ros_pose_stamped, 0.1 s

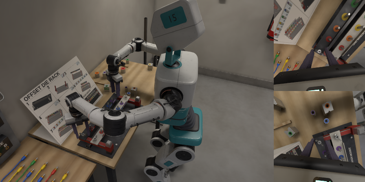R 433 -65 83, 0 -1 -100, -79 61 0, 48. L 501 322 83, 0 0 -100, -85 -53 0, 48. Base. Camera 28 982 1004, 18 -75 -63, -97 -23 -1
right_pose: {position: {x: 0.4334, y: -0.0646, z: 0.0828}, orientation: {x: 0.440, y: -0.898, z: 0.003, w: 0.001}}
right_gripper: {position: 0.0476}
left_pose: {position: {x: 0.5014, y: 0.3218, z: 0.0829}, orientation: {x: -0.875, y: 0.484, z: -0.002, w: 0.000}}
left_gripper: {position: 0.0485}
base: {forward: 0.0000, left: 0.0000, turn_left: 0.000}

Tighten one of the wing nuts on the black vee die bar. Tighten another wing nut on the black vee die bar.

right_pose: {position: {x: 0.4334, y: -0.0646, z: 0.0827}, orientation: {x: 0.505, y: -0.863, z: 0.003, w: 0.001}}
right_gripper: {position: 0.0076}
left_pose: {position: {x: 0.5013, y: 0.3220, z: 0.0831}, orientation: {x: -0.909, y: 0.418, z: -0.002, w: 0.001}}
left_gripper: {position: 0.0085}
